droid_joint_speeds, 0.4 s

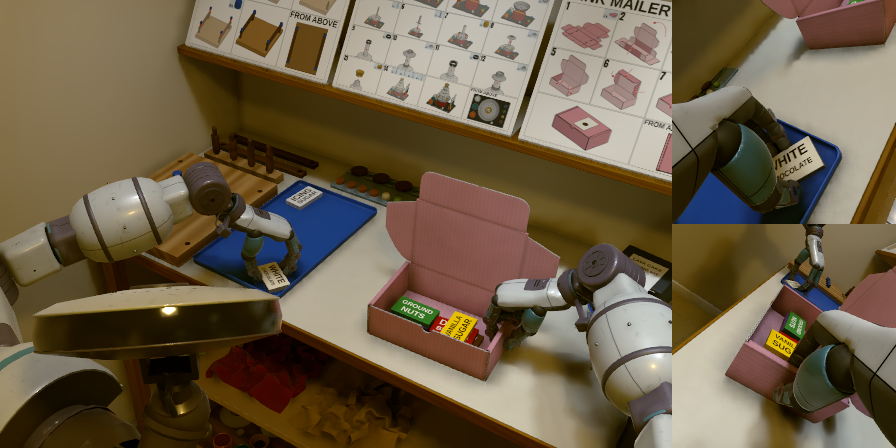R joints 115 46 -75 79 121 -73 -63, 819 -177 867, 0 15 -99, -2 99 15, 0, tips 21 51 154, 24 76 154, 9 56 78. L joints 98 65 -56 104 80 -63 1, 773 329 845, 0 0 -100, -83 56 0, 43, tips 21 -26 153, 30 -89 154, 6 -89 154. Torso joints 281. Base. Camera -223 -468 1852, 69 44 -57, 54 -84 0

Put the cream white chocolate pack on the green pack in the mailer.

[0.00, 0.00, 0.00, 0.00, 0.00, 0.00, 0.00, 1.00, 0.000, 0.000, 0.000, 0.000, 0.000, 0.000, 0.000, 0.000, 0.000, 0.13, -0.02, 0.08, 0.00, 0.07, -0.19, 0.02, 0.76, 0.000, 0.000, 0.000, 0.000, 0.000, 0.000, 0.000, 0.000, 0.000, 0.000, 0.000, 0.000, 0.000]
